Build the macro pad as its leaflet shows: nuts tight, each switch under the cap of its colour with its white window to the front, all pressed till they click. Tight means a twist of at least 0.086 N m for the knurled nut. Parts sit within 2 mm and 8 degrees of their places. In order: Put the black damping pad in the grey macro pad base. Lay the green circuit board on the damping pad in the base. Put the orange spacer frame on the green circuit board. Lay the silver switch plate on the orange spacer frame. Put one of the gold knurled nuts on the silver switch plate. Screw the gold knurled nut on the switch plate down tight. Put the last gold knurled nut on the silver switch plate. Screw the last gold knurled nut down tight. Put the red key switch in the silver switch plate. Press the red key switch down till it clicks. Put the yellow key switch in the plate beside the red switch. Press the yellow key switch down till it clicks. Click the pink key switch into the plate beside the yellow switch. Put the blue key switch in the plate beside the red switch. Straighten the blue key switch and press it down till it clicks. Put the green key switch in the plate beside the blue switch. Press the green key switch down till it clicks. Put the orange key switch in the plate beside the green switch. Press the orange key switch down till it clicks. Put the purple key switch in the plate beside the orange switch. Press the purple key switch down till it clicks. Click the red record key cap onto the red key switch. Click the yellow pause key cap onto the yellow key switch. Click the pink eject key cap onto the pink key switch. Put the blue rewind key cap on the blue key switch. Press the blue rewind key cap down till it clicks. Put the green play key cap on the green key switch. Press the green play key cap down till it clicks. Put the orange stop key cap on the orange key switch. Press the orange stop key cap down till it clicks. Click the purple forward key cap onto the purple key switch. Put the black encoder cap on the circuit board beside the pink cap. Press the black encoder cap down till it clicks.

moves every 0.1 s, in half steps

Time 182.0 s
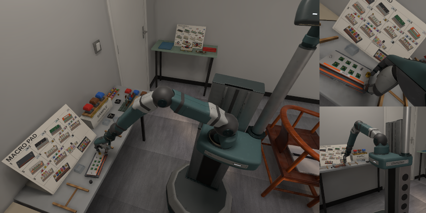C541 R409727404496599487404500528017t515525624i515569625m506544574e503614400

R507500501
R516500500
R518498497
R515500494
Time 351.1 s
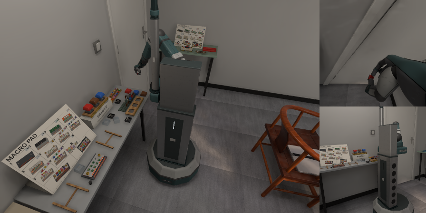C541 R444725643498600505438495578003t517533607i519558608m506545563e498605575

R596498570500520500500
R598500566500520500500
R601500563500520500500
R602500559500520500500
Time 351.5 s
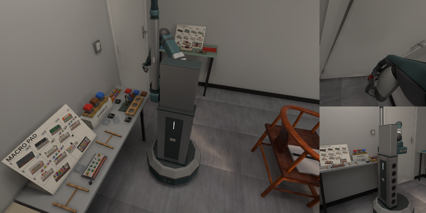C541 R464724656499600505451495587003t517533607i519558608m506545563e507605581

R604498556500520500500
R607500553500520500500
R608500549500520500500
R609500541500520500500
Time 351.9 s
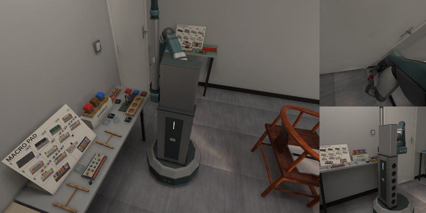C541 R485724666500600505464495593003t517533607i519558608m506545563e516605585

R611500538500520500500
R613500537500520500500
R614500532500520500500
R615498528500520500500t502510495
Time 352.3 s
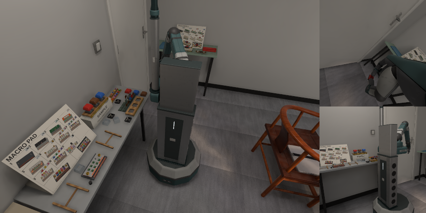C541 R507725673501600505478495597003t517533607i519558608m506545563e526605588

R617498522500520500500
R618500518498520499500
R616500514498520499500
R617500509500520500500
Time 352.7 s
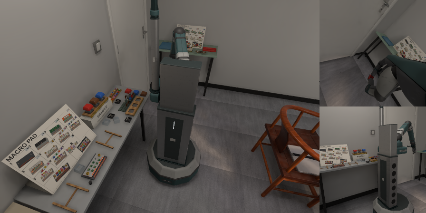C541 R530724677502600504493496600003t518533607i519558608m506545563e537605590

R618500505501520498500
R619500501500520500500
R619500498500520500500
R617498494500520500500
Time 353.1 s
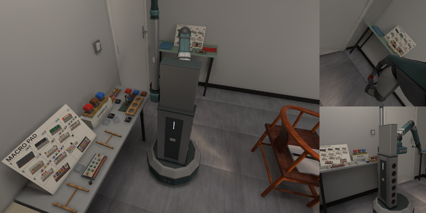C541 R554724677502600504507496600003t518533607i519558608m506545563e548605590

R617498488500520500500
R617500485500520500500
R616500480500520500500
R614500476500520500500
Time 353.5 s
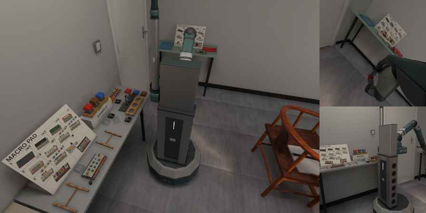C541 R577724674503600503522496597003t518533607i519558608m506545563e558605588

R614498470500520500500
R613500467500520500500
R612500463500520500500
R610500459500520500500
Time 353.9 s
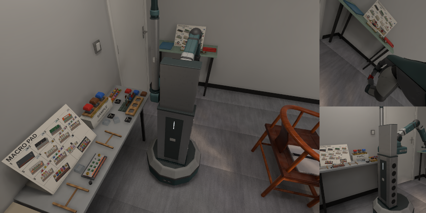C541 R600724667503600503536496593003t518533607i519558608m506545563e568606585

R609500453498520499500
R608500452498520499500
R606500448500520500500
R603500445500520500500
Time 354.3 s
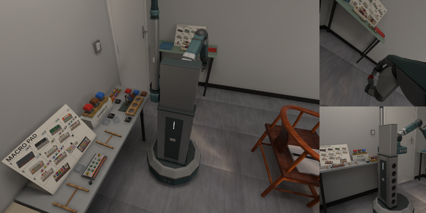C541 R618724659503600502548497588003t518533607i519558608m506545563e578606581

R601500438500520500500
R598500436500520500500
R596498432500520500500
R596500429500520500500
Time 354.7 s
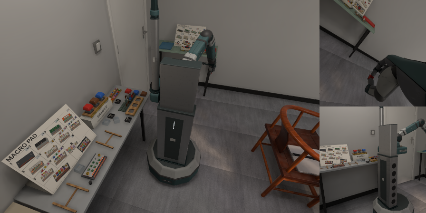C541 R641724644503600501562497579003t518533607i519558608m506545563e587606575

R591500425500520500500
R588500423500520500500
R585498420498520499500
R578500422498518499500
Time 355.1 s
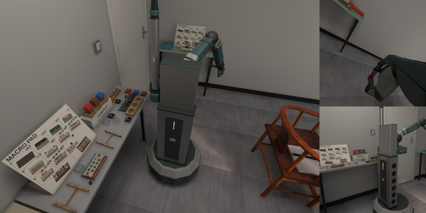C541 R658724629503600501572497569003t518533607i519558608m506545563e595606568

R549500447500512500500
R521500478
hold
hold
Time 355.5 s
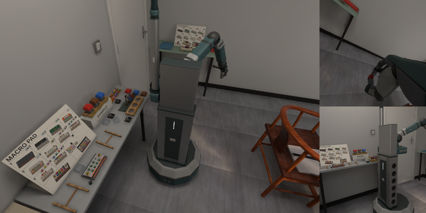C541 R662724624503600501575497566003t518533607i519558608m506545563e597606565

hold
hold
R530500465500508500500
R559500429500516500500
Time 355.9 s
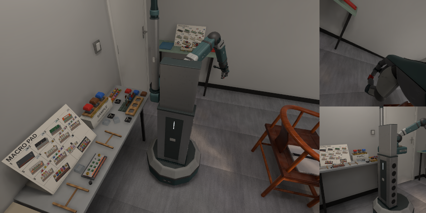C541 R664724622504600500576497565003t519533607i519558608m506545563e598606564

R571500408500520500500
R567498407500520500500
R564498405500520500500
R562500401500520500500
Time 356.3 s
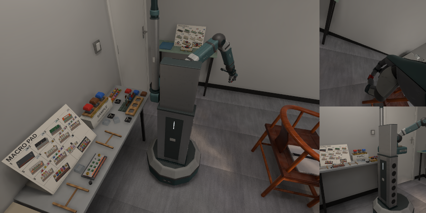C541 R680724601503600500586497552003t519533607i519558608m506545563e604606555

R559500398500520500500
R555500397500520500500
R552500395500520500500
R547500391499520502500
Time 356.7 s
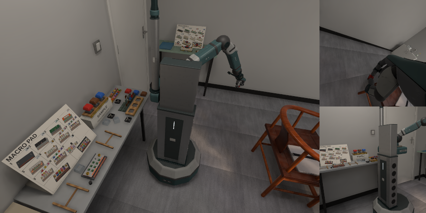C541 R690724583503600500592497540003t519533607i519558608m506545563e609606546

R543500390499520502500
R540500390498520499500
R536500389498520499500
R531500388500520500500
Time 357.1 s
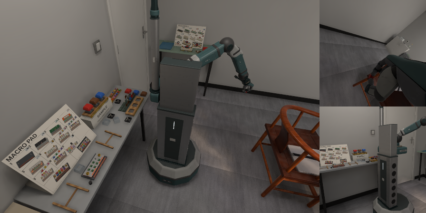C541 R699724558503600499597498525003t519533607i519558608m506545563e613607536

R525500386500520500500
R522500383500520500500
R519500383500520500500
R515500385500520500500
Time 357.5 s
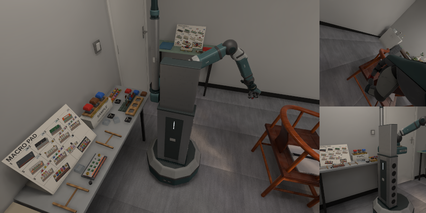C541 R703724535502600499599498510003t519533607i519558608m506545563e615607525

R509500383500520500500
R505500382499520502500
R502500382499520502500
R498500384498520499500
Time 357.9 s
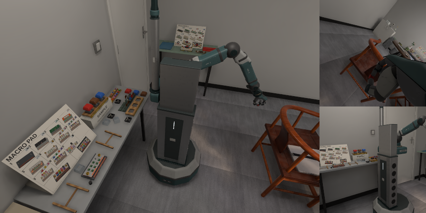C541 R704724511501600498600499496003t519533607i519558608m506545563e615607514

R497498382498520499500
R495498384500520500500
R497500388499518502500
R495502397499516502500
